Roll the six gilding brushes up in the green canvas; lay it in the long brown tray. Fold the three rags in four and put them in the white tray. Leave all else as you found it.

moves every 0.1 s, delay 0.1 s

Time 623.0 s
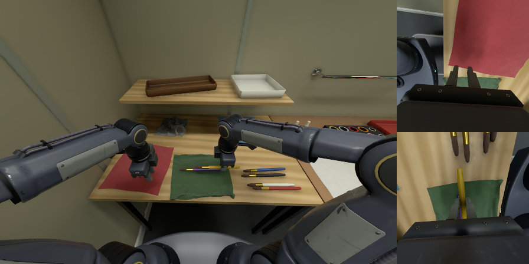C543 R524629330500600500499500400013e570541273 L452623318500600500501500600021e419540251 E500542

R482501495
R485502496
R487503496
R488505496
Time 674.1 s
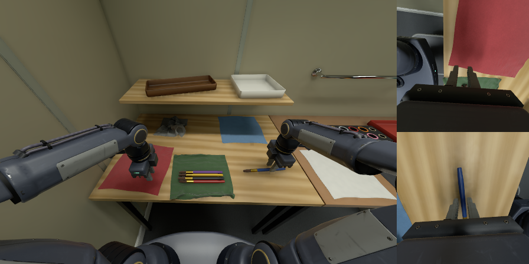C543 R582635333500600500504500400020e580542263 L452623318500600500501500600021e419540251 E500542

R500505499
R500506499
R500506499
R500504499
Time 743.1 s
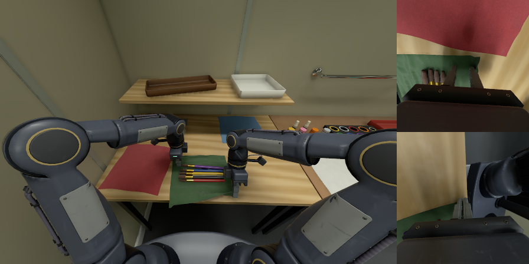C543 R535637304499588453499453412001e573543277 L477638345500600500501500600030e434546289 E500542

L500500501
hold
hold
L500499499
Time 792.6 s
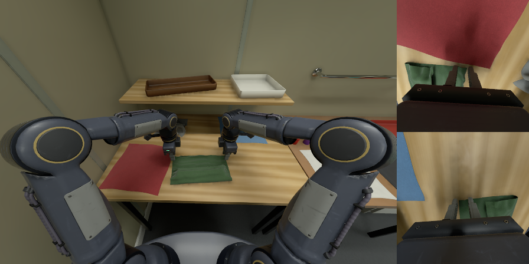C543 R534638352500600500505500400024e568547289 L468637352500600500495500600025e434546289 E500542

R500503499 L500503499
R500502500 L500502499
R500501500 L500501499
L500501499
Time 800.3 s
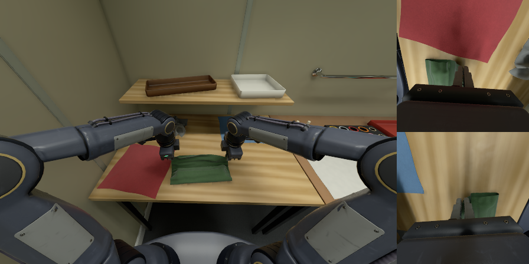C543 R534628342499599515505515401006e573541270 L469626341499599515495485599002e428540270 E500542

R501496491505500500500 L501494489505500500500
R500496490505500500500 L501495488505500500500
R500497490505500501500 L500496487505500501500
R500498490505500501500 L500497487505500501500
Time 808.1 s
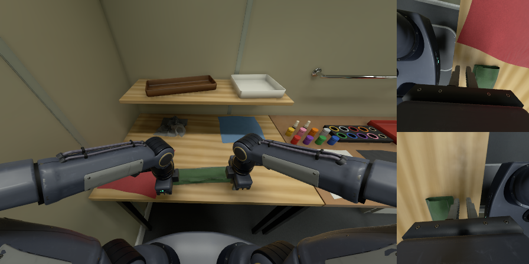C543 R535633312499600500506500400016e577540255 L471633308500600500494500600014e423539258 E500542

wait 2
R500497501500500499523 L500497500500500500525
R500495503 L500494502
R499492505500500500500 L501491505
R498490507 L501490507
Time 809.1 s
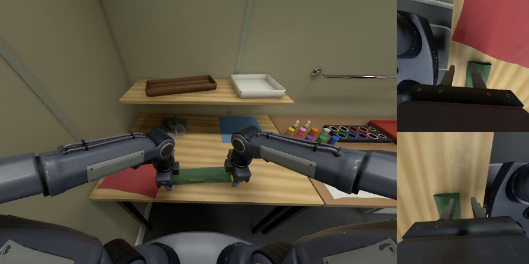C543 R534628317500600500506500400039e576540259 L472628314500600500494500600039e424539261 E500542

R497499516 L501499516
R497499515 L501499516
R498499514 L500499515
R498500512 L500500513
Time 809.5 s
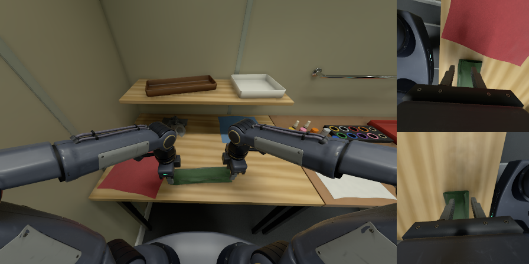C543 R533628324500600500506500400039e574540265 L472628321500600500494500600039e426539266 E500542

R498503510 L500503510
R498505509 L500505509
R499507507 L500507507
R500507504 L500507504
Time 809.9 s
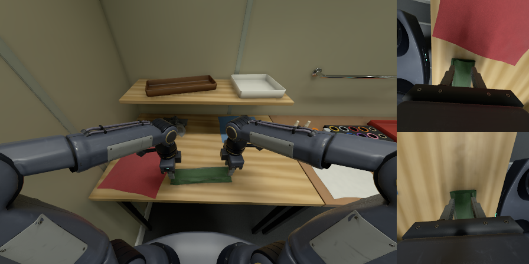C543 R532629329500600500506500400039e573541270 L472629326499600500494500600039e428540270 E500542

R500507502 L500507501
R500506500 L500506500
R500507499 L500506500
R500507499 L500506499
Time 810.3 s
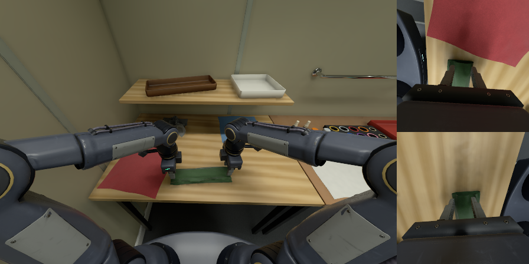C543 R532633330500600500506500400039e572541271 L472632327500600500494500600039e428540271 E500542

R500506499 L500506499
R500505499 L500506499
R499504499 L499505499
R500504499 L499504499
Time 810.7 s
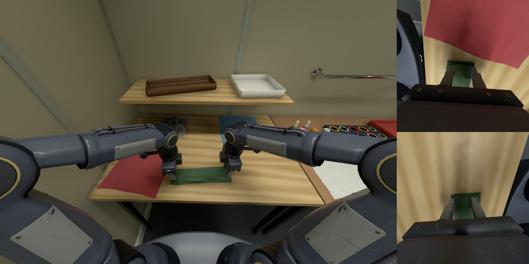C543 R532635330500600500506500400039e572541273 L472635327500600500494500600039e429540273 E500542

R500504499 L500504499
R500504499 L501504499
L500502499
R500501500 L500501499
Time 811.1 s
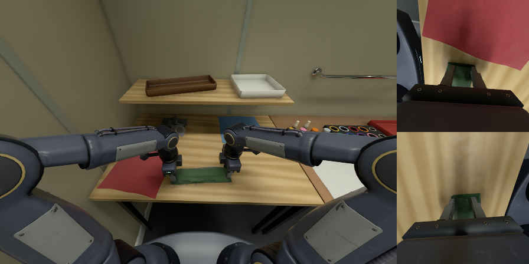C543 R532637330500600500506500400039e572541273 L472637327500600500494500600039e429540273 E500542

R500501500 L500501499
hold
hold
hold
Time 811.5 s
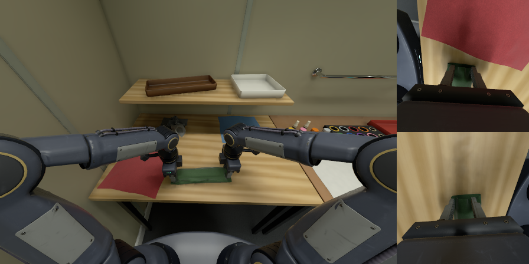C543 R532638330500600500506500400039e572542274 L472638326500600500494500600039e429540274 E500542

R500500499
hold
R500500499500500500497 L500500500500500500497
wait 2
L500499499
R500499499500500500497
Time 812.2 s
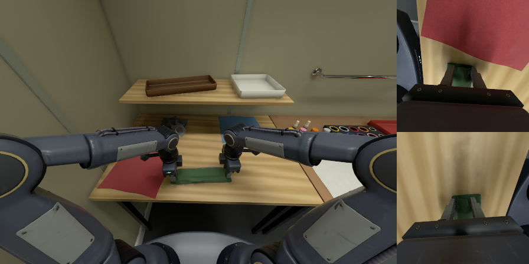C543 R532638330500600500506500400036e572542274 L472638327500600500494500600039e429540274 E500542

hold
R500500499500500500497 L500499499500500500497
hold
R500500499500500500497 L500500499500500500497
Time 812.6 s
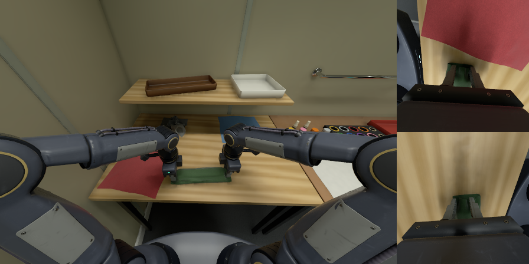C543 R532638330500600500506500400030e572542274 L472638327500600500494500600033e429540274 E500542

hold
R500499499500500500497 L500500499500500500497
hold
R500499500500500500497 L500499499500500500497
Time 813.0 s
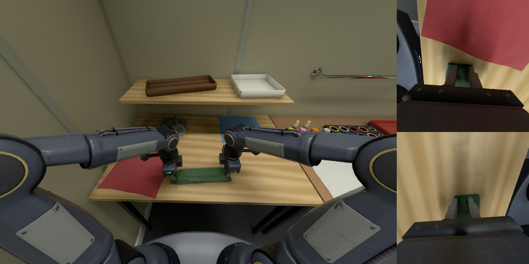C543 R532638330500600500506500400024e572542274 L472638327500600500494500600027e429540274 E500542

hold
R500500499501500500497 L500499500500500500497
hold
R500499499500500500497 L499500499500500500497
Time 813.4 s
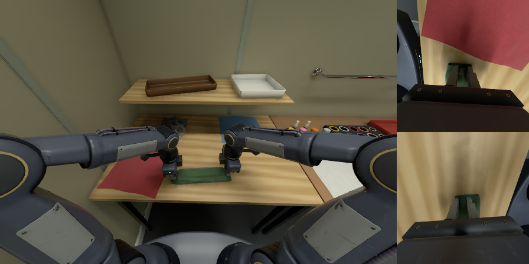C543 R532638330500600500506500400018e572542274 L472638327500600500494500600021e429540274 E500542

hold
R500499499500500500497 L500500499501500500497
R500500499
R500500499500500500497 L500499499500500500497
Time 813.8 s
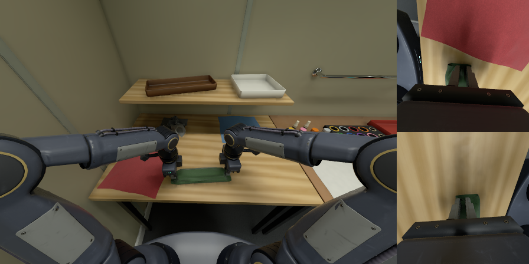C543 R532638330500600500506500400012e572542273 L472638326500600500494500600015e429540273 E500542

hold
R500499500500500500497 L500499499500500500497
hold
R500500499500500500497 L500500499500500500497
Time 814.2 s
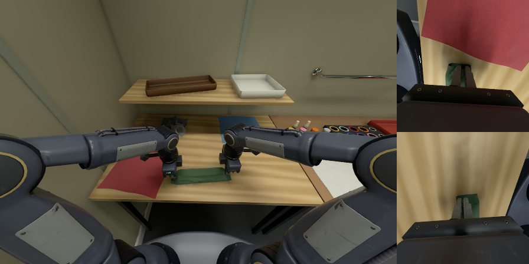C543 R532638330500600500506500400003e572542274 L472638326500600500494500600008e429540273 E500542

hold
hold
R500500499500500500507
hold
hold
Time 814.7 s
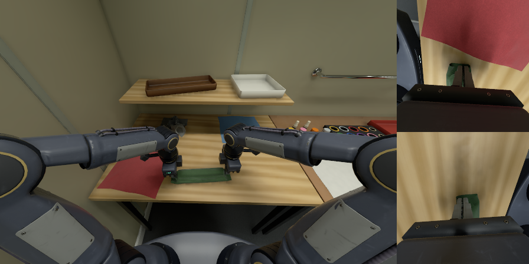C543 R532638330500600500506500400002e572542274 L472638327500600500494500600003e429540274 E500542

hold
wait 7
R500499499500500500492 L500499500500500500497
hold
L500500499
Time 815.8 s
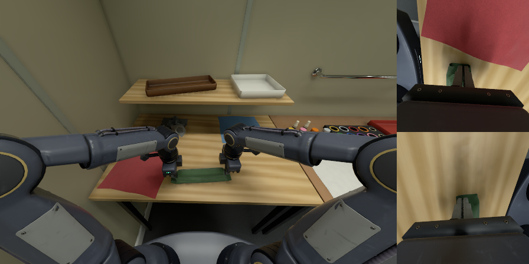C543 R532638330500600500506500400002e572542274 L472638327500600500494500600003e429540274 E500542

hold
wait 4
L500499499
R500498499 L500498499
R500497499 L500497499
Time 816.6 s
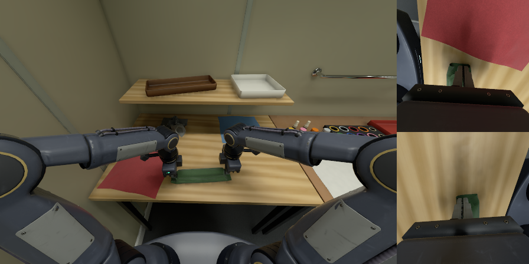C543 R532637330500600500506500400002e572542274 L472637327500600500494500600003e429540274 E500542

R500496499 L500496499
R500495499 L500495499
R500494499 L500494499
R499494499 L500494499
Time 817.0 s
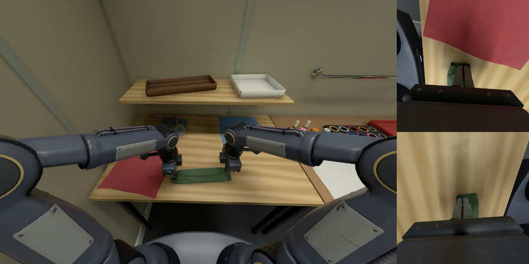C543 R532636330500600500506500400002e572541273 L472636326500600500494500600003e429540273 E500542

R499494499 L500494499
R500495499 L500495499
R500495499 L501495499
R499494499 L501494499
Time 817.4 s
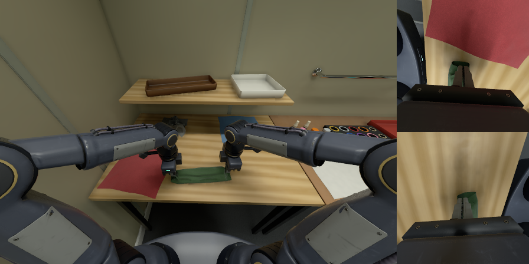C543 R532634330500600500506500400002e572541272 L472634326500600500494500600003e428540272 E500542

R499494498 L500494499
R500494498 L500495498
R500494499 L501494498
R499494499 L501494499
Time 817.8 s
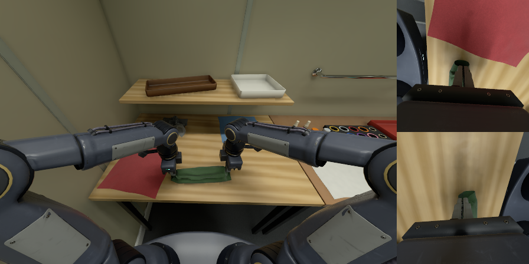C543 R532631329500600500506500400002e572541270 L472631326500600500494500600003e428540270 E500542

R499494498 L500494499
R500494498 L500494499
R500494499 L500494499
R500494499 L500494499
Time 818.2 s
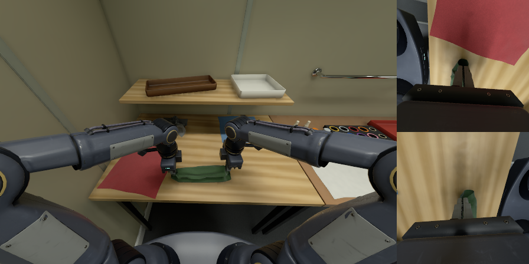C543 R532629329500600500506500400002e573541269 L473629326500600500494500600003e428540270 E500542

R500494499 L501494499
R500494499 L501493498
R500494499 L500493498
R500493499 L500493499
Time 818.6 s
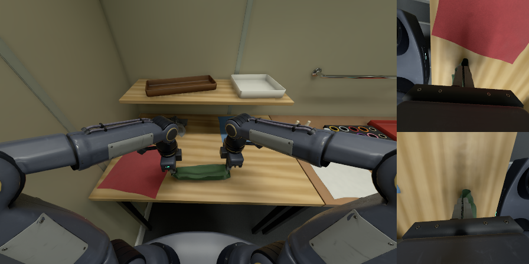C543 R531627329500600500506500400002e573540268 L473626326500600500494500600003e427540268 E500542

R500494499 L500494500
R500495499 L500495499
R500496499 L500496499
R500497499 L500497499
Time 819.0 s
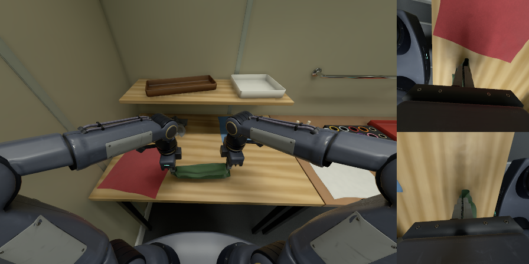C543 R531625329500600500506500400002e573540268 L473624326500600500494500600003e427540268 E500542

R500498499 L500498499
hold
hold
hold
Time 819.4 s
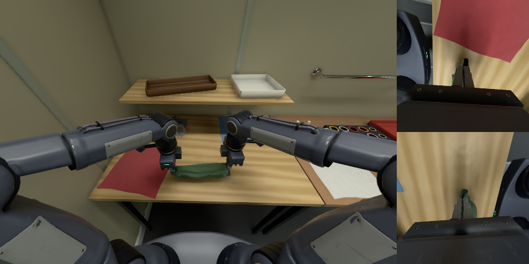C543 R531624329500600500506500400002e573540267 L473624326500600500494500600003e427540268 E500542

hold
hold
hold
R500499501 L500499501
R500499503 L500499502
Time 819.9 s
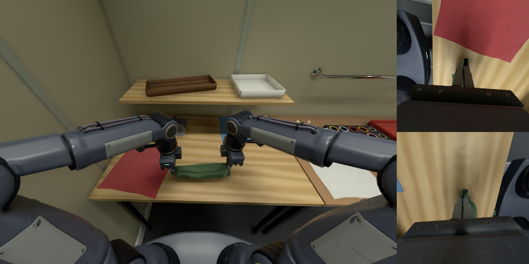C543 R531624329500600500506500400002e573540268 L473624326500600500494500600003e427540268 E500542

R500498506 L500499504
R500498507500499500500 L500498506500499500500
R500498509 L501498508
R501499509501499500500 L501499507500499500500
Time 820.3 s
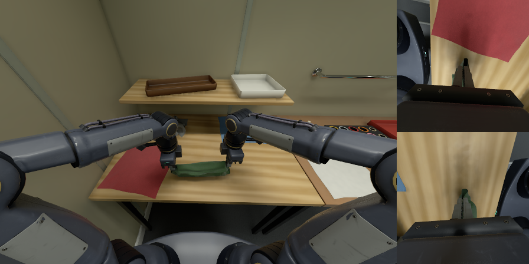C543 R532624332500600500506500400002e572541270 L473624328500600500494500600003e428540270 E500542

R501499509 L501499507
R500498509500499500500 L500498507501499500500
R500498509 L500498508
R500498510500499500500 L500498508500499500500
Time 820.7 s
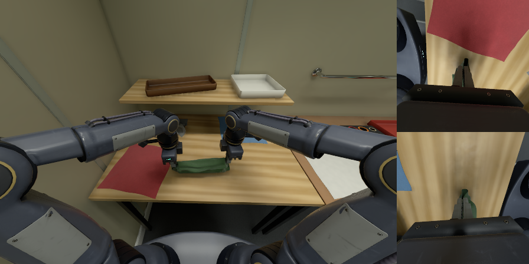C543 R532623336500600500508500400002e571541273 L473623332500600500492500600003e429540272 E500542

R500498510 L501498508500499500500
R500499509501499500500 L501499507
R501499509 L500499507500499500500
R501498509500499500500 L500498507
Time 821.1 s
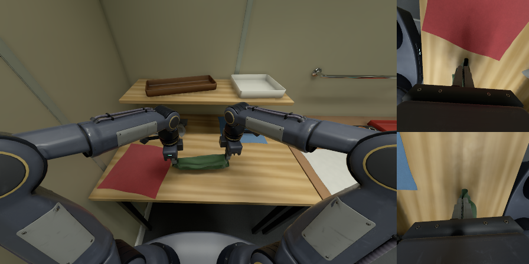C543 R532623341500600500509500400002e571542276 L474623335500600500491500600003e430541275 E500542

R500498509 L501498508500499499500
R500498509500499500500 L501498508
R501498509 L500499507501499500500
R501498508501499500500 L500499506
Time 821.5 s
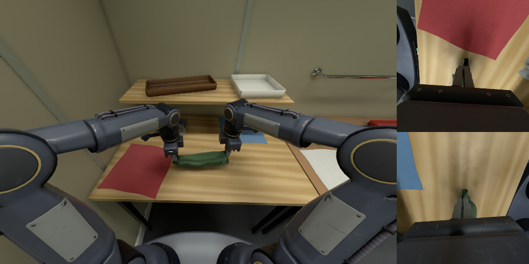C543 R532623344500600500510500401002e570543279 L474623338500600500490500600003e431541277 E500542

R500499506 L501498505500499500500
R500499505 L501498504
R500499504 L500499503
hold
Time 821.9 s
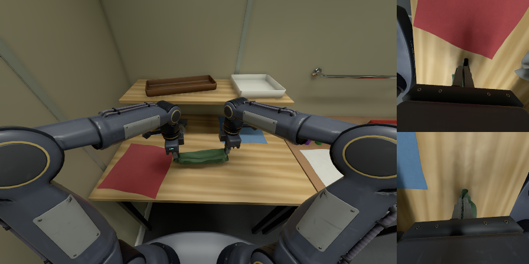C543 R532622348500600500511500401002e569544281 L474622341500600500489500599003e432541279 E500542

R500499500 L500499500
hold
hold
hold
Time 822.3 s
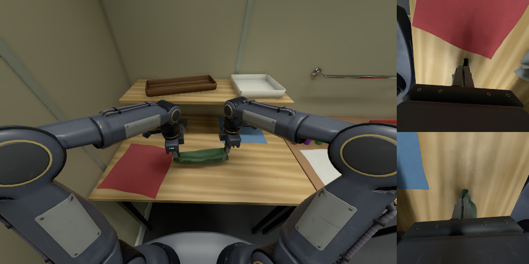C543 R533622348500600500511500401002e569544282 L474622342500600500489500599003e432542279 E500542

hold
hold
hold
hold
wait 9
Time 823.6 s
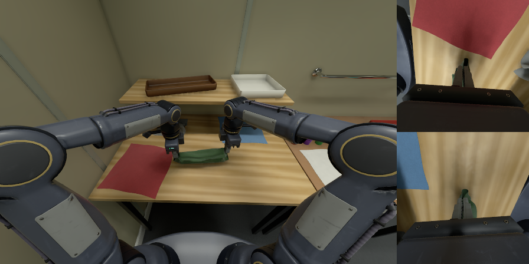C543 R533622348500600500511500401002e569544282 L474622342500600500489500599003e432542279 E500542

hold
hold
hold
hold
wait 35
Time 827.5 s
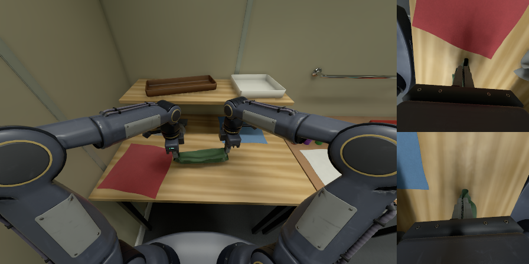C543 R533622348500600500511500401002e569544282 L474622342500600500489500599003e432542279 E500542

hold
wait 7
R500498499 L500498499
R500495499e497496501 L500496499e503495499
R499491499e497491501 L500491499e503491499
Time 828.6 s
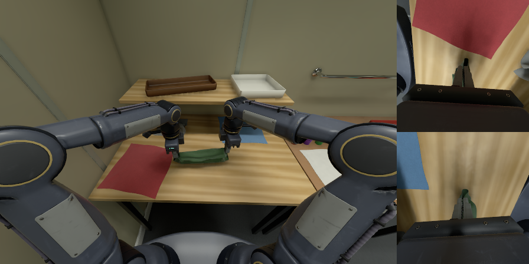C543 R533622348500600500511500401002e569543281 L474622342500600500489500599003e432541279 E500542

R500487499e499487502 L500487499e501487500
R500484499e500484502 L500484499e500484501
R500479499e499480502 L500479499e500480501
R500476499e499479501 L500476499e500479500
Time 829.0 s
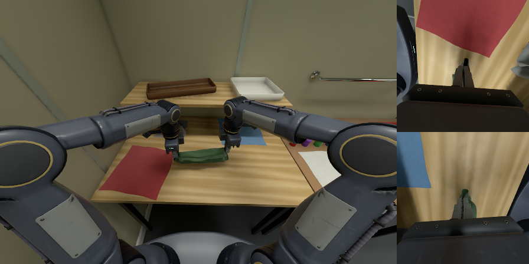C543 R533620348500600500513500401002e570540282 L475620340500600500487500599003e434538277 E500542

R500472499e500479500 L500472499e500478499
R500475499500499500500e500479501 L500475499e500479500
R500476499e499479501 L500476499e500479500
R500478499e499480501 L500478499e500479501
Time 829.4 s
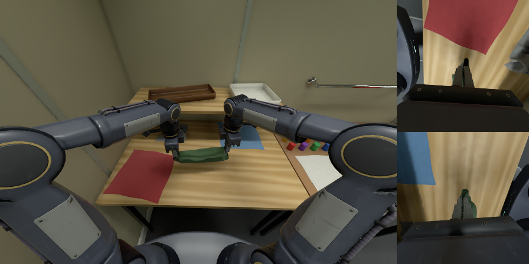C543 R531620351500600500513500401002e568542285 L473620344500600500488500599003e432540280 E500542

R500478499e500479501 L500478499e500479501
R500478499e500479501 L500478499e501479501
R500479499e499479501 L500479499e501479501
R500479499e499479501 L500479499e500479501
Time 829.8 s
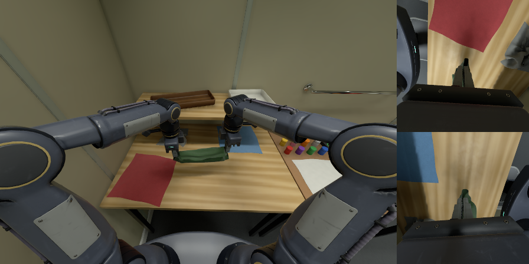C541 R534615350500600500512500401002e570538283 L475615343500600500489500599003e434535280 E500542

R500479499e500479502 L500479499e500479501
R500478499e500479501 L500478499e501479501
R500479499e499479501 L500479499e501479501
R500477499e499479501 L500477499e500479501
